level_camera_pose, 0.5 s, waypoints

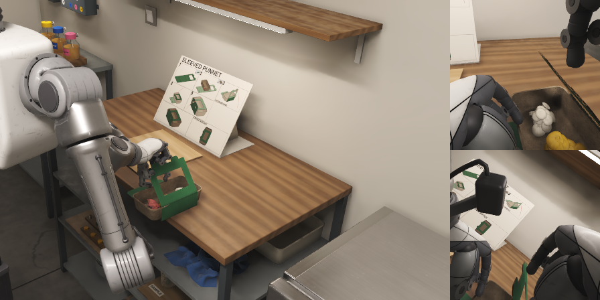R -152 755 1302, 29 88 39, 51 -48 71, 28, tips 15 20 122, 17 82 123, 7 47 80, -11 44 71. L -159 849 1354, 40 82 -41, -71 -1 -71, 29, tips 15 -19 122, 16 -82 124, 7 -47 80, -11 -44 71. Base. Camera 903, 3 47 88, 100 -6 0
R462689576529588539551452571028t500500500i500500500m500500500r500500500 L460712588540582459429499429029t500500500i500500500m500500500r500500500 B500500500

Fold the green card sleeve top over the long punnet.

R462691575527586543545449573038t497489507i499507506 L459713589542580457429499429030t500501500i500500501
